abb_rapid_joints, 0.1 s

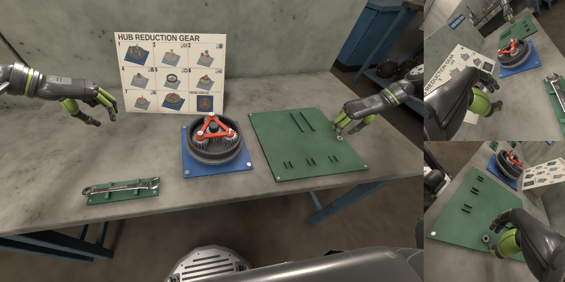R joints 102 70 -119 50 141 -88 -105, 429 -539 46, -1 0 -100, 21 98 0, 29, tips 15 25 124, 23 69 125, 6 69 125, -10 40 66, -21 39 60. L joints 60 54 -34 98 103 -83 -33, 478 221 171, 6 -17 -98, -34 93 -18, 26, tips 15 -27 124, 23 -67 126, 6 -67 125, -10 -40 66, -21 -39 59. Torso joints 350. Base. Head -9 50. Camera 98 -13 484, 63 -10 -77, -16 -99 0
T_ROB_R: MoveAbsJ [102.0,70.2,-119.4,49.7,141.0,-87.7,-105.1], vmax, fine, tool0;
T_ROB_R: g_MoveTo 29.0;
T_ROB_R: Set_thumb [14.6,24.8,124.2];
T_ROB_R: Set_index [23.5,68.8,125.3];
T_ROB_R: Set_middle [5.8,68.8,125.1];
T_ROB_R: Set_ring [-9.8,40.3,66.0];
T_ROB_R: Set_little [-21.4,39.2,59.5];
T_ROB_L: MoveAbsJ [60.4,53.9,-34.4,97.5,102.7,-82.9,-32.8], vmax, fine, tool0;
T_ROB_L: g_MoveTo 25.5;
T_ROB_L: Set_thumb [15.0,-26.5,124.3];
T_ROB_L: Set_index [23.3,-67.0,125.6];
T_ROB_L: Set_middle [6.1,-67.1,125.1];
T_ROB_L: Set_ring [-9.9,-40.1,65.7];
T_ROB_L: Set_little [-20.9,-38.6,59.3];
Set_torso [349.9];
Set_base [0.0,0.0,0.0];
Set_head [-9.0,50.1];

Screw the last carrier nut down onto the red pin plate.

T_ROB_R: MoveAbsJ [98.0,69.3,-118.7,48.1,142.3,-86.7,-108.1], vmax, fine, tool0;
T_ROB_R: g_MoveTo 28.6;
T_ROB_R: Set_thumb [14.3,24.4,124.1];
T_ROB_R: Set_index [23.5,68.2,125.1];
T_ROB_R: Set_middle [5.8,68.9,125.1];
T_ROB_R: Set_ring [-9.8,40.3,65.8];
T_ROB_R: Set_little [-21.2,39.2,59.6];
T_ROB_L: g_MoveTo 25.7;
T_ROB_L: Set_thumb [15.0,-26.6,124.4];
T_ROB_L: Set_index [23.3,-67.0,125.7];
T_ROB_L: Set_middle [6.1,-67.9,125.4];
T_ROB_L: Set_ring [-10.0,-39.9,65.1];
T_ROB_L: Set_little [-20.6,-38.6,59.4];
Set_base [0.1,0.1,0.0];
